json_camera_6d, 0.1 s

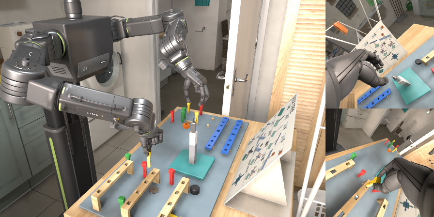R -46 136 830, 2 91 41, 24 -41 88, 6, tips 13 25 104, 13 51 105, 5 36 57, -8 33 51, -18 33 46. L 110 -25 886, 1 91 42, -87 -20 45, 31, tips 13 -17 104, 20 -61 105, 5 -61 105, -8 -34 54, -18 -32 50. Base. Camera 1476, -2 -90 -43
{"right": {"position": [-0.046, 0.136, 0.830], "rotation": [-0.970, -0.083, 0.230, 0.243, -0.406, 0.881], "gripper": 0.006, "thumb": [0.013, 0.025, 0.104], "index": [0.013, 0.051, 0.105], "middle": [0.005, 0.036, 0.057], "ring": [-0.008, 0.033, 0.051], "little": [-0.018, 0.033, 0.046]}, "left": {"position": [0.110, -0.025, 0.886], "rotation": [-0.493, 0.365, -0.790, -0.870, -0.199, 0.451], "gripper": 0.031, "thumb": [0.013, -0.017, 0.104], "index": [0.020, -0.061, 0.105], "middle": [0.005, -0.061, 0.105], "ring": [-0.008, -0.034, 0.054], "little": [-0.018, -0.032, 0.050]}, "base": [0.000, 0.000, 0.000]}

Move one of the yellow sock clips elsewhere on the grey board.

{"right": {"position": [-0.049, 0.104, 0.888], "rotation": [-0.970, -0.087, 0.227, 0.243, -0.414, 0.878], "gripper": 0.000, "thumb": [0.014, 0.037, 0.100], "index": [0.015, 0.041, 0.101], "middle": [0.005, 0.036, 0.054], "ring": [-0.008, 0.033, 0.049], "little": [-0.018, 0.034, 0.044]}, "left": {"position": [0.110, -0.025, 0.886], "rotation": [-0.493, 0.365, -0.790, -0.870, -0.199, 0.451], "gripper": 0.031, "thumb": [0.013, -0.017, 0.104], "index": [0.021, -0.061, 0.105], "middle": [0.006, -0.061, 0.105], "ring": [-0.008, -0.034, 0.055], "little": [-0.017, -0.033, 0.049]}, "base": [0.000, 0.000, 0.000]}
